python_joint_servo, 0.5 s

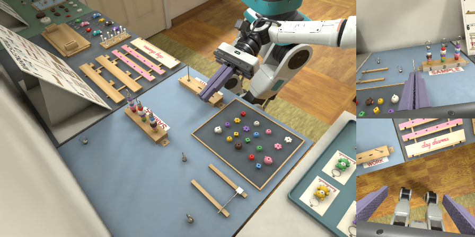R joints 105 0 -78 88 104 -102 90, 366 69 261, 0 0 -100, 0 -100 0, 128. L joints 11 75 -49 133 -20 -76 101, 471 405 95, 85 38 -36, 41 -91 0, 1. Torso joints 345. Base. Camera 649 843 565, -13 -63 -77, -95 30 -8
right.servo_j([1.827, 0.008, -1.365, 1.532, 1.823, -1.782, 1.579])
right.gripper.move(0.128)
left.servo_j([0.186, 1.308, -0.858, 2.325, -0.340, -1.328, 1.765])
left.gripper.move(0.001)
torso.move(0.345)
base.move(0.000, 0.000, 0.000)

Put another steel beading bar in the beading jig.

right.servo_j([1.825, 0.008, -1.366, 1.534, 1.822, -1.780, 1.579])
left.servo_j([0.100, 0.877, -1.104, 2.076, -1.212, -1.569, 1.823])
left.gripper.move(0.000)
torso.move(0.347)
